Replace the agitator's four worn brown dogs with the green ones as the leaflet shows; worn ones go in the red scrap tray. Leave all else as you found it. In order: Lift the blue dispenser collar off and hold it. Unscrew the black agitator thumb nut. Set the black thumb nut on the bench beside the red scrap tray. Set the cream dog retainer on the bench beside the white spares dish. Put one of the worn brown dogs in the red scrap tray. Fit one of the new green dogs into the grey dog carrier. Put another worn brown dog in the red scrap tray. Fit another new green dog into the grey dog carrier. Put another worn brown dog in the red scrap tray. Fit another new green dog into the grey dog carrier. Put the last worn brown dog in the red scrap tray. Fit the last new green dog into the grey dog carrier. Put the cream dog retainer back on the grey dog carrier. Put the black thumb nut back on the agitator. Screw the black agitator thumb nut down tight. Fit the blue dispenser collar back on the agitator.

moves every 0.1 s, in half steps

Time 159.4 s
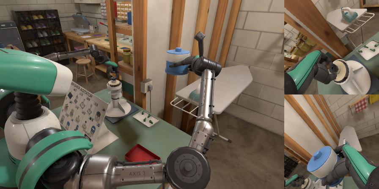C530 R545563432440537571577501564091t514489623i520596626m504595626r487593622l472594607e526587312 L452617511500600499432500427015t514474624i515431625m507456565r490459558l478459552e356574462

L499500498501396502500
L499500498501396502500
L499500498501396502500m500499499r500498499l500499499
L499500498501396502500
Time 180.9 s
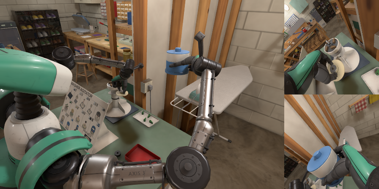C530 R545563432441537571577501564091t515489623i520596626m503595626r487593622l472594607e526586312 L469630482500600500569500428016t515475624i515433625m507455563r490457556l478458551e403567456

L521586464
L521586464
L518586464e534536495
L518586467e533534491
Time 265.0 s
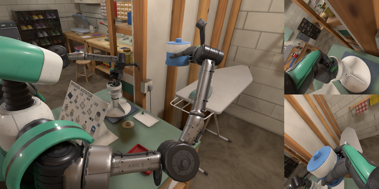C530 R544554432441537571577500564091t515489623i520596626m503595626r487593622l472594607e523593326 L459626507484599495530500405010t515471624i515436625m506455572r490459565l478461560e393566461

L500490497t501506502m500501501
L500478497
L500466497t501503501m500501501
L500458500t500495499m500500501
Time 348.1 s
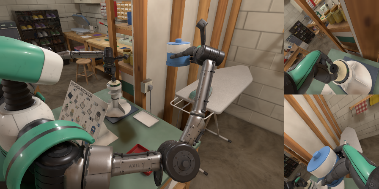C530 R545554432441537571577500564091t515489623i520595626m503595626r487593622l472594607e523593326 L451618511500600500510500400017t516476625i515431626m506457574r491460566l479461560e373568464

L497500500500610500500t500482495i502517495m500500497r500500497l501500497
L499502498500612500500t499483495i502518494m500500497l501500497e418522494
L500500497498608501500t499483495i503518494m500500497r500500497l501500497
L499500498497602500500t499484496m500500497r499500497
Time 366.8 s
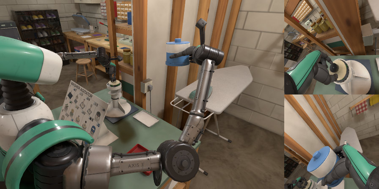C530 R544554432441537571577500564091t515489623i520595626m503595626r487593622l472594607e523593326 L451618510501600499494499400023t515479625i515426626m506457574r490459565l479462560e366571464

L503500500501384502500t500495500i500505500r500500501
L502498499501384502500i500506500
L500498497500436503500t500495500i500507500
L499500498500528503500t500500499i500506500e478492501
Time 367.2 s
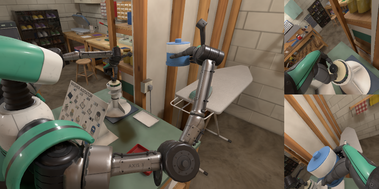C530 R545554432441537571577500564091t515489623i520595626m503595626r487593622l472594607e523593326 L452618511501600500561500421018t515476625i515430626m506457574r490460566l479462560e385569463

L496500498500592503500t500497499i500505499
L493500498498612501500t500490498i501510497m500500498r500500498l500499498
L496498498498616501500t500483496i502515495m500500497r500500497l501500497
L499498498500616500500t500489498i502512497m500500497e409520495
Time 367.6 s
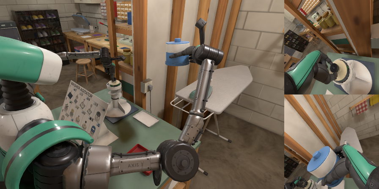C530 R544553432441537571577500564091t515489623i520595626m503595626r487593622l472594607e523593326 L451618511499600500489499401015t516474624i515432625m506456572r490459565l479461558e365571465

L502500499499612498500t499492498i502510497m500500497r500500497l501500497
L506498498499606498500t499496499i502508498m500500497r500500497
L508498494499600498500t499496499i502511497m500500497l500500497
L510498490499598498500t499495499m500500497r500500497l500500498
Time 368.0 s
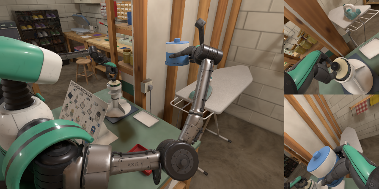C530 R544554433441537571577500564091t515489623i520595626m503595626r487593622l472594607e523593326 L449618513499600500422500437011t515470623i515432625m507456569r490460561l479461555e354576463

L510498487497598500500t501493498i502513497m500500497l500500498e520512507
L508498487497600500500t502491498i503515496m500500497r500499497l500499498e543514511
L506498485497602500500t502490498i503516496m500500497e565520514
L504498482496602501500t501492498r500499498e584516509
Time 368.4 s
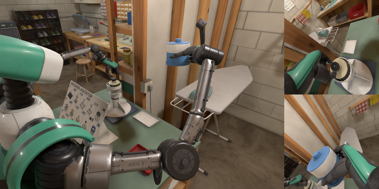C530 R545554433441537571577500564091t515489623i520595626m503595626r487593622l472594607e523593326 L451618513500600502400500505011t516469623i515432625m507456565r490459558l479460552e362579465

L501498484496594501500m500499498r500499498l500499499e598508504
L500498483497588502500t499492497
L495498484497564502500t499489497r499499499l500499499
L494498485497532502500r499499499l500499499
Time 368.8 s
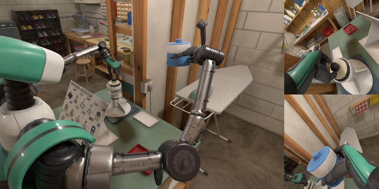C530 R545554432441537571577501564091t515489623i520595626m503595626r487593622l472594607e523593326 L453618513501600501420500560013t517471624i514431626m507455563r490458556l478459551e383579465

hold
hold
L491500492i503515496
Lt501494499i501508499
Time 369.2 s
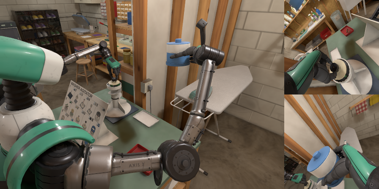C530 R545554432441537571577500564091t515489623i520595626m503595626r487593622l472594607e523593326 L452618512501600501422500563014t515472624i514431626m507455563r490457556l478458551e385579465

Lt501500500i500501500
Lt501501500i500499500
Lt501502500i500499500
Lt501502500i500499500
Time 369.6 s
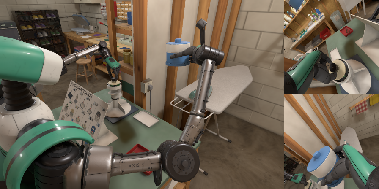C530 R544554432441537571577500564091t515489623i520595626m503595626r487593622l472594607e523593326 L452618512501600501423500563018t515474624i514427626m507455563r490457556l478458551e385579465

Lt501503500i501498500
Lt500504500i500498499
Lt500503500i501498499
hold
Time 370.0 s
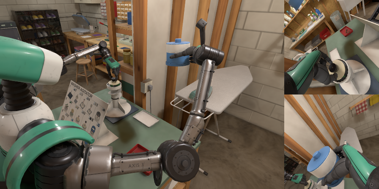C530 R545554432441537571577500564091t515489623i520595626m503595626r487593622l472594607e523593326 L451618511500600500423500563022t515478624i514425625m507455563r490457556l478458551e385580465

Lt500501500i500501500m500501504r500501502l500500502
L500500500500478500500t500502500m500500506r500502506l500501503
L499500498500446500500i500502500m500500506r500500505l501502506
L496498498500424500500m500500506r500501503l501501504e394500504
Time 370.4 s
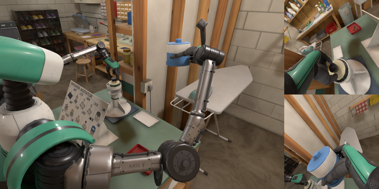C530 R545554432441537571577500564091t515489623i520595626m503595626r487593622l472594607e523593326 L452619511499600500409499541023t515479624i515426625m507456569r490459561l478460555e376580466

L496498498502410499500m500501505r500500502
L496498498502400499500m500501504r500500502l500500502
L498498497500398497500r500499503
L500498497500400497500r500500502e447482489
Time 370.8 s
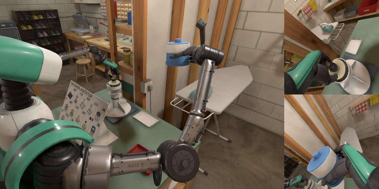C530 R544554432441537571577500564091t515489623i520595626m503595626r487593622l472594607e523593326 L451618511499600500405499470023t515479624i515426625m507457573r490459563l478460557e357579464

L500498497502402499500r500500502l500500501
L500498497502400499500l501500501
L500498497502398499500r500501501
L502498499502394499500r500501501
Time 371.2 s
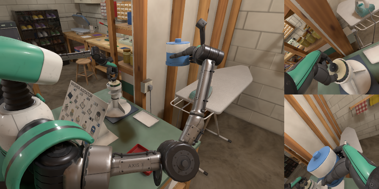C530 R544554432441537571577500564091t515489623i520595626m503595626r487593622l472594607e523593326 L451618510500600499443499418023t515479624i515426625m507457573r490459565l479460558e356575464

L502498499503388500500l500501501e570476507
L502498499501384502500
L502496499501384502500t500499500i500502500m500500501r500500501e607478500
L503498498501384502500t500496500i500505500
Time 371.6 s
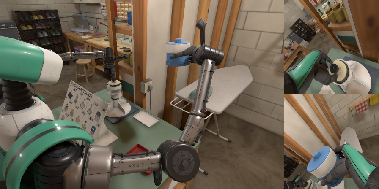C530 R545554432441537571577500564091t515489623i520595626m503595626r487593622l472594607e523593326 L451618511501600500524499403023t515479624i515427625m507457574r490460566l478461559e373571465

L503498498500394503500
L500500497500472503500i500505500e534498495
L499500498500560503500t500501500i500505500
L493500498498604501500t500498500i501504499
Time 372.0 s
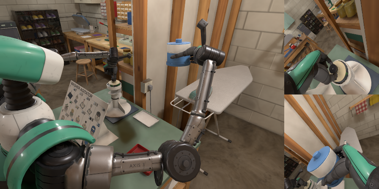C530 R545554432441537571577500564091t515489623i520595626m503595626r487593622l472594607e523593326 L452618511500600500534500406018t515477624i515431626m507457574r490460566l478461559e380570464

L493500498498616501500t500492499i501508498m500499498r500500498l501499498e392508503
L497500500498618501500t501485497i502514496m500500497r500500497
L502500499497616500500t501487497m500500497l501499497
L503500498499610498500t500492498i502512497m500500497r500500497
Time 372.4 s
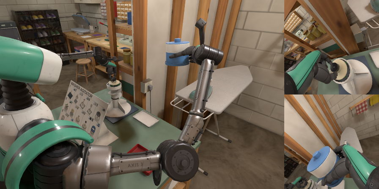C530 R544554432441537571577500564091t515489623i520595626m503595626r487593622l472594607e523593326 L450618511499600499451499413014t518473624i515432625m507457571r490460564l479460557e359574464

L505498496499604498500t498491498i502513497m500500497r500500497l500500498
L507498492499602498500t498491497i503514496m500500497l500500498e482514499
L510498490499600498500t499493498m500500497r500500497l500500498e508508504
L512498483497600500500t500497499m500500497l500499498
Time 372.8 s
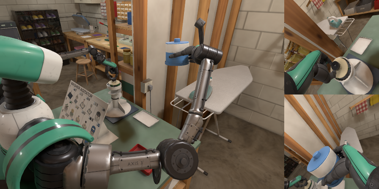C530 R544554433441537571577500564091t515489623i520595626m503595626r487593622l472594607e523593326 L450618514499600501405500468008t515468622i515433625m507456568r490460560l479460554e355577464

L510496483497604500500m500500497r500499497l500499498
L506496481496606501500m500500497r500499497l500499498
L503498478496600501500t501495499m500500497l500499498
L500498483496592501500t501492498m500499498r500499498l500499498
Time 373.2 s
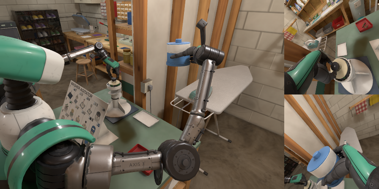C530 R545554433441537571577501564091t515489623i520595626m503595626r487593622l472594607e523593326 L452618514500600502405500532011t515470623i515432625m507456564r490459558l478459552e370580466

L497498482497578502500t501492498
L495498486497544502500m500499499r500499499
L490498487497516502500r500499499
L489498488
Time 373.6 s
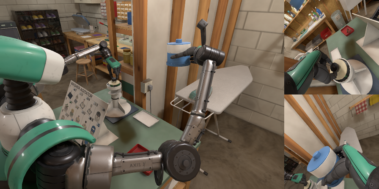C530 R545554432441537571577501564091t515489623i520595626m503595626r487593622l472594607e523593326 L453618512501600501422500563014t516472624i515431625m507455563r490458556l478458551e385580465

hold
Lt501493498i502510498
Lt501498500i500503500
Lt501501500i500499500
Lt501502500
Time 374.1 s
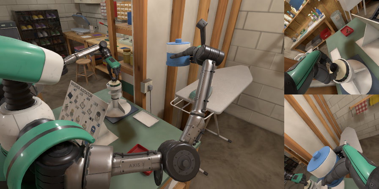C530 R545554432441537571577500564091t515489623i520595626m503595626r487593622l472594607e523593326 L452618512501600501422500563016t515473624i514429626m507455563r490458556l478458551e385580465

L494500495t501502500i500499500
Lt501503500i500499500
hold
Li501500499
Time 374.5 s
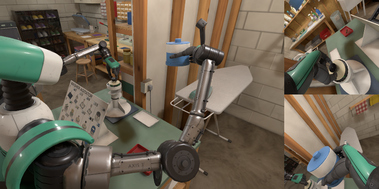C530 R545554432441537571577500564091t515489623i520595626m503595626r487593622l472594607e523593326 L451618511500600500422500563020t516476624i514426626m507455563r490458556l478458551e385580465

L499500498500490500500
L499500498500460500500i501501499
L496498498500432500500
L496498498500414500500t500502500i500501500m500501504r500501504l500501503
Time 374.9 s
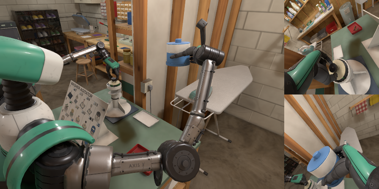C530 R545554432441537571577500564091t515489623i520595626m503595626r487593622l472594607e523593326 L451618511499600500408499540021t516476624i515427624m507455563r490458556l478458551e373581466

L496498498502402499500i500501501m500501505e400494492
L498498497502398499500
L499498496500400497500
L499500498500402497500
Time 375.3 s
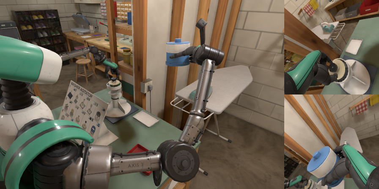C530 R544554432441537571577500564091t515489623i520595626m503595626r487593622l472594607e523593326 L451618511499600500403499477022t516478624i515426626m507456567r490459560l478459554e356580464

L500498500502402499500i500502500
L502498499502400499500e512482503
L500498497502396499500i500502499
L502496499500390500500e559474506
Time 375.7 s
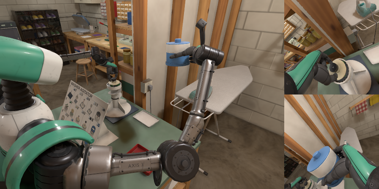C530 R544554432441537571577500564091t515489623i520595626m503595626r487593622l472594607e523594326 L451619511500600499444500417022t516478624i515427626m507456568r490459560l478459554e357577464

L502496499501386502500
L502496499501384502500i499500500
L503498498501382502500t499497501i500503501m499500507r500501506l501502506e613488498
L503500498500382503500
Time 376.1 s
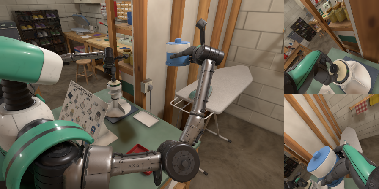C530 R544554432441537571577500564091t515489623i520595626m503595626r487593622l472594607e523593326 L451618511501600500536500407021t515478624i514428625m507457569r490459561l478460555e377573465

L502498496500436503500t500500501i501504500
L500500497500528503500t500502500i500506500e475496504
L494500499498592501500t501496499i501505499
L493498498498614501500t501489498i501510498m500500498r500500498l500499498
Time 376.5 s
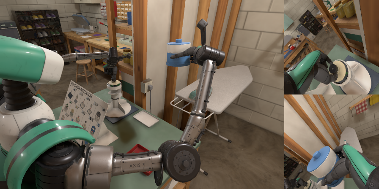C530 R545554432441537571577500564091t515489623i520595626m503595626r487593622l472594607e523593326 L452618511500600500532500405019t515478624i515432626m506456574r490460566l479461560e376573465

L496498498498616501500t501483496i502515495m500500497r500500497l501500497e398514501
L502500499500616500500i502517495
L502500499499612498500t498485496i503518495m500500497r500500497l501500497
L505500496499606498500t498487497i503516496m500500497r500500497
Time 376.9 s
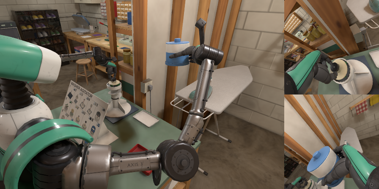C530 R544554432441537571577500564091t515489623i520595626m503595626r487593622l472594607e523593326 L450619511499600500449499414013t517472624i515433625m506456571r490460563l479461557e357577464

L508498494499602498500m500500497l500500498
L510498490497602500500t499491498m500500497r500500497l500500498e498508501
L514498485497602500500t500495499m500500497l500500498e522506506
L514498479497604500500t502493498i503515496m500500497r500499497l500499498e546510511
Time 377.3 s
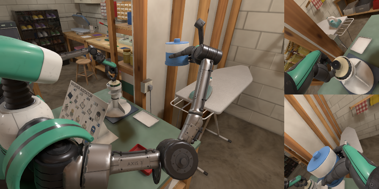C530 R544554433441538571577501564091t515489623i520595626m503595626r487593622l472594607e523594326 L449619515499600502405500470001t515463622i515437625m506456567r491460559l479461554e356579464

L512496473496606501500t501494499i502514496m500500497l500499498e568510511
L511496467496604501500i502513496m500500497r499499498e591506512
L508496464496598501500t501496499m500499498r499499499l500499499
L503496468495588504500t501495499i502509497r499499499l500499499
